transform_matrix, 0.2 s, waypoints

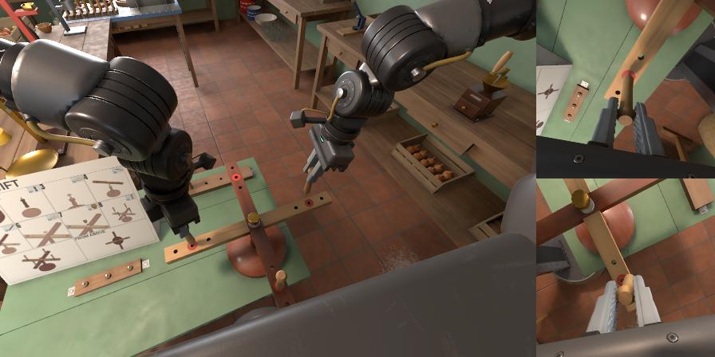R 405 -209 294, 4 26 -96, 99 -12 1, 19. L 360 99 278, -5 16 -99, -92 -39 -1, 20. Base. Camera 123 -21 703, 58 -17 -80, -28 -96 0
right matrix: 0.117 0.992 0.043 0.405 0.957 -0.124 0.262 -0.209 0.265 0.011 -0.964 0.294; gripper: 0.019
left matrix: 0.384 -0.922 -0.055 0.360 -0.908 -0.387 0.160 0.099 -0.168 -0.012 -0.986 0.278; gripper: 0.020
base: 0.000 0.000 0.000

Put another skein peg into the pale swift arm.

right matrix: 0.116 0.992 0.044 0.405 0.957 -0.124 0.262 -0.209 0.265 0.011 -0.964 0.294; gripper: 0.011
left matrix: 0.384 -0.922 -0.051 0.358 -0.908 -0.387 0.159 0.102 -0.166 -0.014 -0.986 0.272; gripper: 0.011
